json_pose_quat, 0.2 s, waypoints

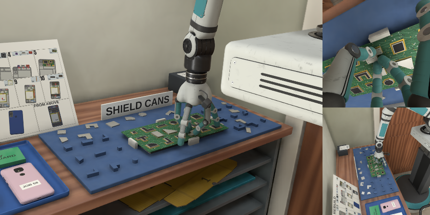R 485 -123 42, 0 0 -100, 100 9 0, 13, tips 0 -14 146, 92 -30 144, 6 9 144, -8 16 147, -91 -30 144. Base. Camera -129 623 474, 66 -66 -36, -69 -72 5
{"arm": {"position": [0.485, -0.123, 0.042], "rotation": [0.000, 0.674, 0.739, -0.001], "gripper": 0.013, "thumb": [0.000, -0.014, 0.146], "index": [0.092, -0.030, 0.144], "middle": [0.006, 0.009, 0.144], "ring": [-0.008, 0.016, 0.147], "little": [-0.091, -0.030, 0.144]}, "base": [0.000, 0.000, 0.000]}

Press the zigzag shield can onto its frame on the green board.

{"arm": {"position": [0.486, -0.123, 0.049], "rotation": [-0.002, 0.673, 0.739, 0.000], "gripper": 0.030, "thumb": [0.000, -0.024, 0.147], "index": [0.109, -0.035, 0.133], "middle": [0.014, 0.020, 0.147], "ring": [-0.014, 0.020, 0.147], "little": [-0.106, -0.035, 0.134]}}
